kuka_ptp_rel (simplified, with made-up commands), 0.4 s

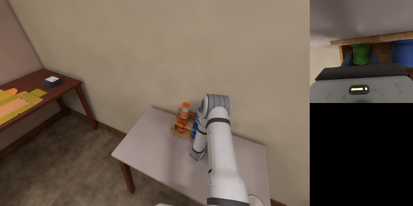R joints -2 70 113 -146 72 1, 643 -100 41, 79 -51 -35, 54 84 -1, 48. Torso joints 576. Base. Camera 6 166 856, 75 14 -65, 19 -98 0

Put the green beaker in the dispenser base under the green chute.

PTP_REL {A1 -0.03, A2 0.02, A3 0.05, A4 0.04, A5 0.16, A6 -0.04}
GRIP(62.2)
